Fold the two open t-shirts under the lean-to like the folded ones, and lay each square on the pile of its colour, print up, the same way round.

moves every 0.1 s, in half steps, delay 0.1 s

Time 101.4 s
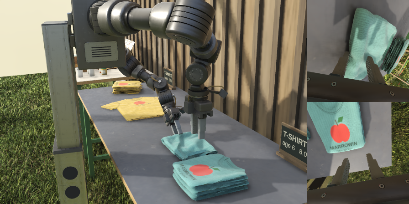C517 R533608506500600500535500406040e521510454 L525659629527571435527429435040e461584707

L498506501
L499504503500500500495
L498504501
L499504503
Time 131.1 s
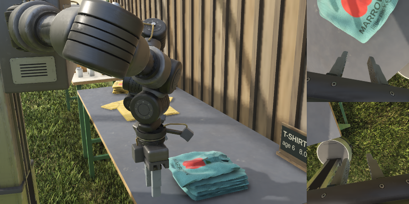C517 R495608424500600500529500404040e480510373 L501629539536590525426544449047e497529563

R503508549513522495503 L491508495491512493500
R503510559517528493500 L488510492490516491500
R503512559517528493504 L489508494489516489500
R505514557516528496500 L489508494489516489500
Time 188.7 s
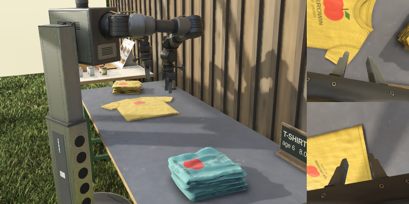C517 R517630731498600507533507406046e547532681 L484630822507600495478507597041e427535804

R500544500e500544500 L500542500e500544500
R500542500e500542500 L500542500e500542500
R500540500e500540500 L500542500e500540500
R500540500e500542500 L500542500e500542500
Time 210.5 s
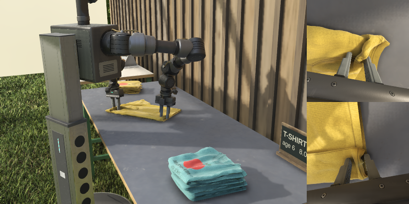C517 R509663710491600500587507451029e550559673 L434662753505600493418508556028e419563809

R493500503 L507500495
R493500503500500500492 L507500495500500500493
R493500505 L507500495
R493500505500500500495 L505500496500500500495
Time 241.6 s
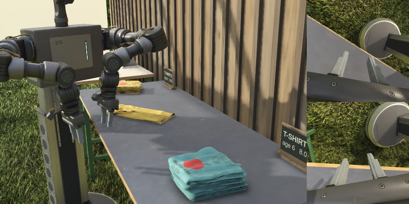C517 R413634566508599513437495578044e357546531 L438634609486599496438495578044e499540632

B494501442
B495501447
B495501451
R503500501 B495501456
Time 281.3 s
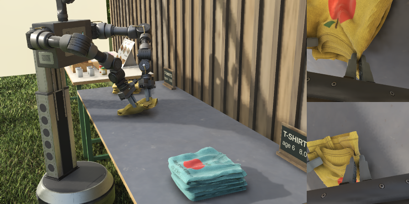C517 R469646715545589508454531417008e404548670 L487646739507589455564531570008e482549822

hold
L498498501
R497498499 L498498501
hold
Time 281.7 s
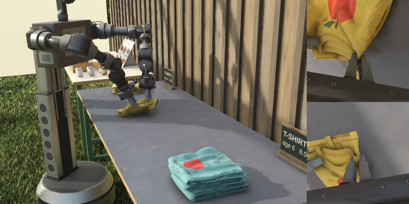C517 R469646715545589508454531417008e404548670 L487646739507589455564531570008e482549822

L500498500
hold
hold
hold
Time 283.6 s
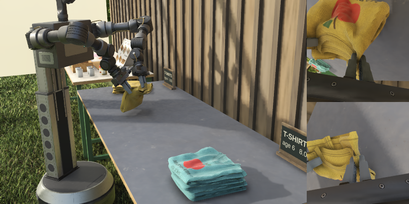C517 R462624719557582500459528413008e403532670 L480624744520582446568528568008e483536833

R494456502497506499500 L499456498499506498500e496462510
R496458502 L500456500499506498500
R497458503499504498500 L500456500499506498500
R496458502499506498500 L500458500
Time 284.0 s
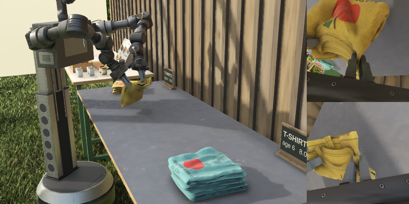C517 R462614720558581497457528414008e402522673 L480614744519581445570528565008e482528835

R496458502 L501458497499504498500
R498458501497504499500 L502460499499506498500
R498462501497506499500 L502462499
R498476501 L502476499
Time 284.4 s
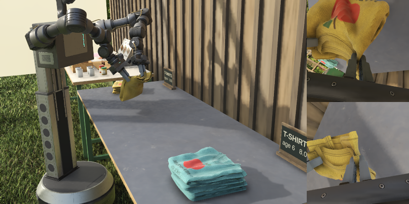C517 R461605720559580494454527415008e402515676 L481605743518580443573527562008e481523837

hold
L500500500
L500500500500502500500
hold
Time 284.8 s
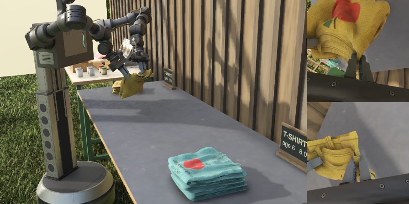C517 R461603720559580493453527416008e402514676 L481603743518580443573527562008e481522838

hold
hold
hold
hold
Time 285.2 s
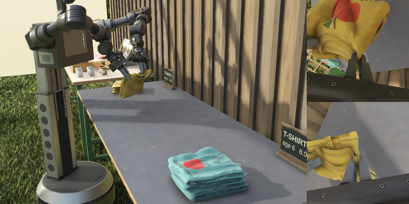C517 R461603720559580493453527416008e402514676 L481603743518580443574528562008e481522838

hold
hold
hold
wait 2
B499500500
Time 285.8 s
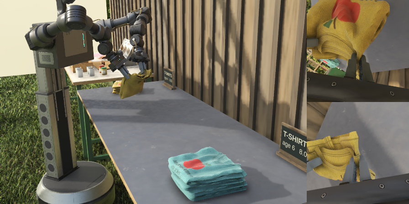C517 R461603720559580493453527416008e402514676 L481603743518580443574528562008e481522838

B490500500
B475500500
B461500499
B453500499
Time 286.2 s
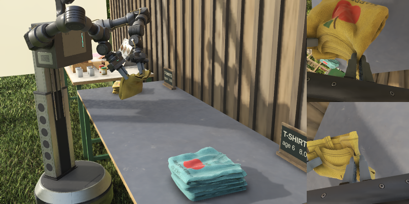C517 R457605722559581493453527416008e398514679 L477604746517581443573528562008e477522840

B454500499
B463500499
B480500499
B495500502
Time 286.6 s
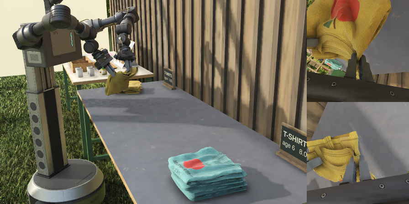C517 R437602732560580492453527416008e380514687 L457602755518580443574527562008e460522849

B501500511
B502500523
R496496506 L496496506 B500500535
B500500545
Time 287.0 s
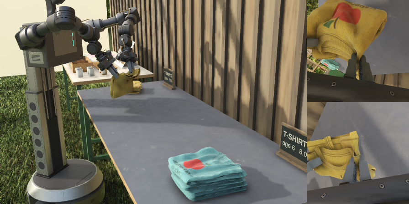C517 R444604734559580495456527414008e384514689 L463604758520581444571527565008e459522852

R497496508 L497496508 B499500553
B500500561
L504504500500498500500 B500500568
L501500502 B501500573
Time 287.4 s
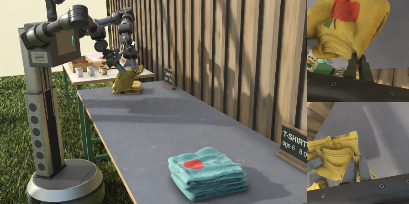C517 R453604756560580505470527408008e400514700 L467603783529580448560527575008e450522873

R497498503500498500500 B500500578
B500500582
B500500582
B500500584
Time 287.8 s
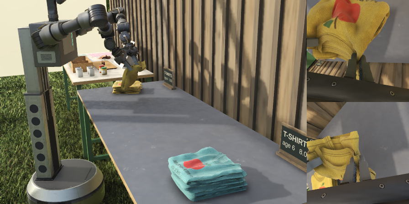C517 R461603791556580520496527404008e427515725 L468603821542580457538528588008e427522906

B500500583
B500500580
B500500576
B500500570
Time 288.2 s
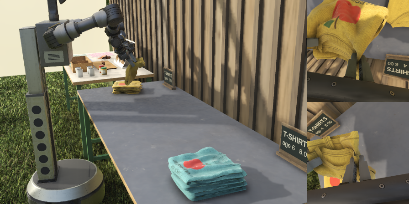C517 R461604820551580531516527405008e440515745 L463603850550580466519528594008e407522923

B500500563
B500500556
R500498496 B500500548
L501500497 B500500538
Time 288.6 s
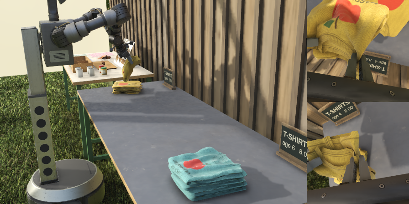C517 R456604844544580540532527409008e449515768 L452603874555580476502528596008e384522936

B500500527
R500500496 B500500517
R502500495500502500500 L502498495
hold
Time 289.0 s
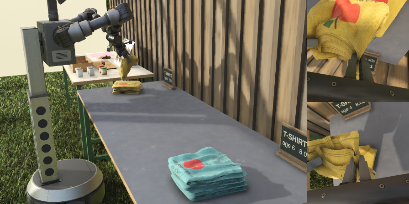C517 R453603854542580543538527412008e452514780 L447603884556580480495528596008e372522941

R501500497
hold
L499500503
hold
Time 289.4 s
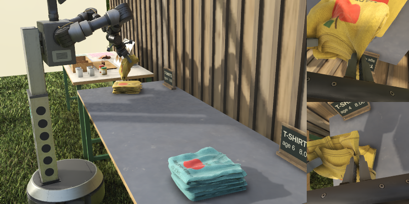C517 R454603853542580543538527412008e452514780 L447603883556580480495527596008e373522941

hold
hold
hold
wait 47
R475504506500504500500 L483504507500504500500
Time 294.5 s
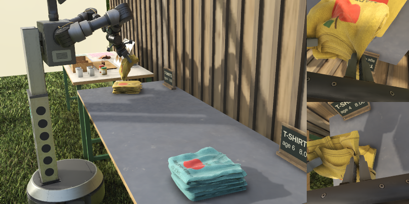C517 R454603853542580543538527412008e452514780 L447603883556580480495528596008e372522941

R451510512500508500500 L467510514500508500500
R440512517500510500500 L457514522501512502500
R443512520498512501500 L457514522501512502500
R450516515498512501500 L464516517498512501500
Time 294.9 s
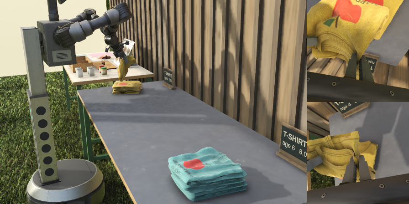C517 R445605856544580541533528410008e447513793 L441605886555581477501527596008e366524947

R456518510501512502500 L471518512498512501500
R464518507501512502500 L476518510501512502500
R471518508499510503500 L480518509501512502500
R479520507498510501500 L484518509501510502500
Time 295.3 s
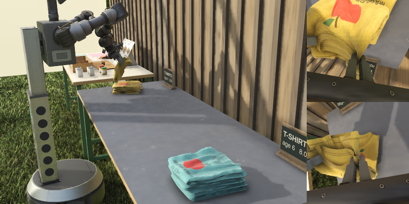C517 R437608858546581537526528408008e442514803 L436609889552581472508528596008e362527950

R485520506500510500500 L490520507500510500500
R491522504500508500500 L495522504501508502500
R496524502 L497524503
R500526500499502503500 L501524502
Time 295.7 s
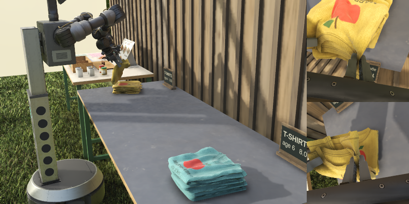C517 R433613860548581534519528406008e438517810 L433613890549581469514528595008e360531952

R500526500e502518506 L501528502499500503500
R499526503e502514506 L501526502499502503500
R499524503501502502500 L503522503
R504520500 L508520503
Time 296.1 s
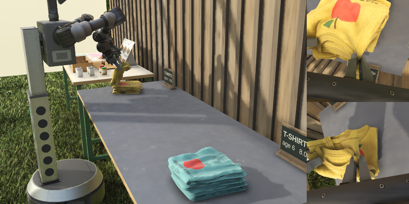C517 R433618860547582533518528406008e438521811 L434618890548582468515528595008e361534953

R514518498499500503500 L515518500501500502500e516506491
R525514498500500504500 L525514498502500504500e522500486
R534514499500500504500 L534514499500500504500e527500482
R536514498 L537516500500500504500
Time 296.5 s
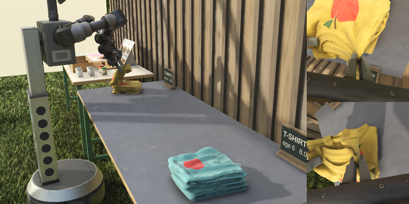C517 R436622860546583533517528405008e441525809 L436622891547582468515528595008e364536951

R535516500500500504500 L535516500500500504500
R533518501501500508500 L531516502501500506500
R532520499500500511500 L531520502500500511500
R532524497499500513500 L532522499501500513500
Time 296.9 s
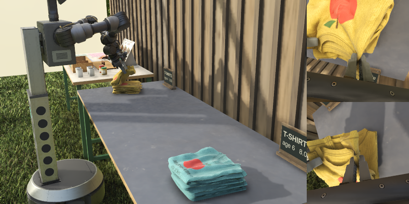C517 R444626860542585533515529406008e448530800 L444626891542585468514529595008e372538945

R530526498499500513500 L532526499501500513500
R529528501501500513500 L529528501501500513500
R524528501501498513500 L524528501501500513500
R522528500500500515500 L522528500500500515500
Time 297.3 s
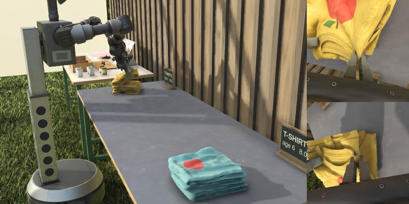C517 R450632860534588533512530406008e452535793 L451632891534588468511530595008e379540938

R519530498499500518500 L518530501501498517500
R517532499500500520500 L517532499501498517500
R514532498500500520500e510524478 L513532501502500519500
R511528500500500520500e507522486 L512532502500500520500
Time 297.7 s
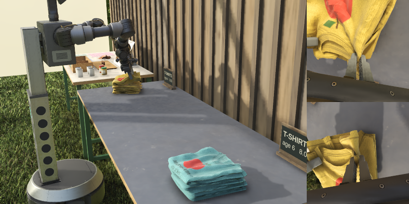C517 R454637860524591532509531405008e454540789 L454637891525591468507531595008e385543932

R506526499500500520500e506522484 L507528501500500520500
R504524500501500517500e505522487 L504524500501500517500
R504520500502500514500 L504520500502500514500
R502520499499500513500 L504520500501500513500
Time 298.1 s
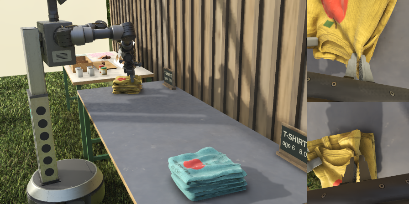C517 R456643860511594533505532405008e456545786 L456644891511594468503532595008e393548921

R502518499499500513500 L503518501501500513500
R500516500501500513500 L500516500501500513500
R499514498500500511500 L498514501500500511500
R499510498499500507500 L499510498499500507500
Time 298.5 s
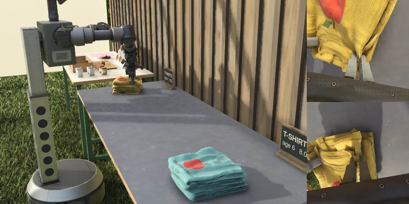C517 R456647860502594533501533406008e456549785 L456647891502595468500532595008e397551913

hold
hold
hold
hold
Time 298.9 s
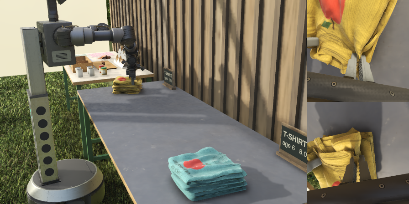C517 R456647860500594533501533406008e456549785 L456647891500594467499533594008e397552912

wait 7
R501502497500500500508 L502502504500500500508
R501500493500500500519 L501500506500500500519
R500498489 L500498511
R500496485498500501514 L501496513502500499519
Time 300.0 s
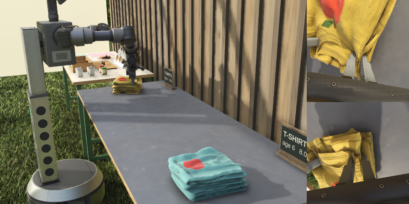C517 R456647860500594533501533406024e456549784 L456647892500594467499533594019e397552912

R500494485 L501494513
R501496487 L500494511500500500500
R499496494 L499496507
hold
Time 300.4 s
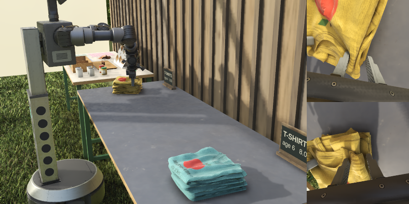C517 R456646857499595533500533405038e457548781 L457646894500595468499532595038e397551913

hold
L500500500
L500500500
hold
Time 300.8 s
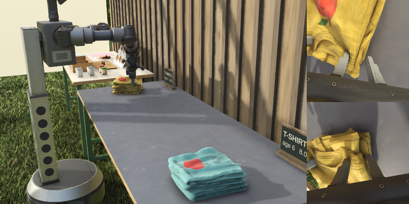C517 R456646857499595532500532405038e457548781 L456646894500595467499533595038e397551913

R499500498 L499500503
R499502494 L499502509
R501502491 L499502513
R500502489 L500502515
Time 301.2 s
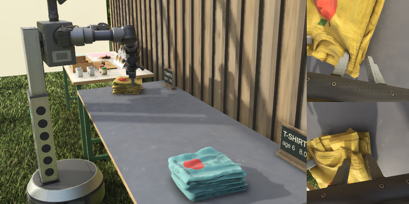C517 R456646856499595532500532405038e458548780 L456646896500595467499533595038e397551913

R500502489 L500502515
R501504491 L499504513
R501506491 L499504513
R501506491 L501504513
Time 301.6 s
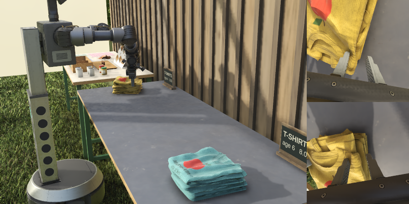C517 R456647854499595533500533405038e458548779 L456647898500595467499533595038e397552914

R501504491 L501504513
R499502492 L499504509
R499500494 L499500507
R500494496 L500494504
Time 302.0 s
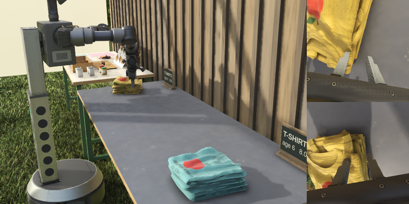C517 R456648852499595533500533405038e458548777 L456648901500595467499533595038e396553914

R500484496 L499484503
R498472496 L498472501
R497462497 L498460501
R495452498 L496452502
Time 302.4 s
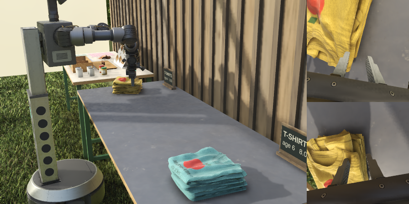C517 R456645852500595532500532405038e459546776 L456645901500595467499533595038e396551915

R495446498e501456491 L494446502
R495450498e499458494 L493450503e492468517
R493456499497500499500e497462499 L491454504503500501500
R488464497496500500500e495466504 L486464504504500500500
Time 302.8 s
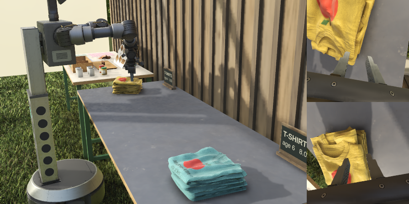C517 R455635851500595533500533405038e459539775 L455635902501595468499532595038e394543918

R480468498494498501500e493470514 L481468502507500501500
R471470499491500499500 L472472501509500501500
R461474501491500499500 L462472499509500501500
R456476499491500499500 L454474500508500499500
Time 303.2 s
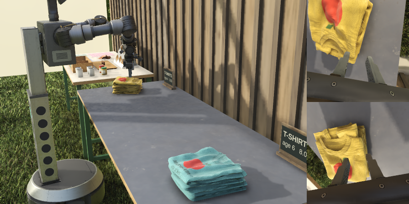C517 R450627851500596528501528404038e457531778 L451627902500596473499527596038e390534924

R450478500491500499500 L450478500509500501500
R446480501491500499500 L446482497509500501500
R455486502492500501500 L455488497
L476492499
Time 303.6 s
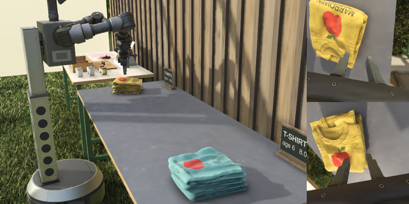C517 R441623851500597523501523403038e455527782 L442623902501598478499522598038e385530930

R496498500 L494498501501500502500
hold
hold
hold
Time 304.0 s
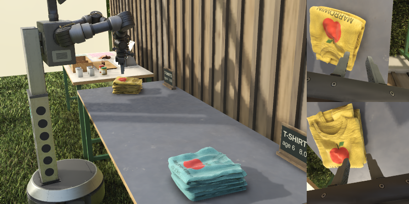C517 R439623851500598521500521402038e454527784 L439622902500598479499521598038e383529932

hold
R496500502
R497500503
hold
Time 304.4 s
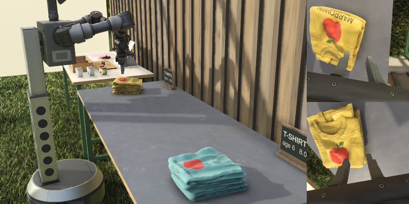C517 R439622851500598521501521402038e454527784 L439622902500598479499521598038e383529932

hold
hold
R482514514506500499494 L481514482494500501494
R464528528513500499488 L463530464487500499488
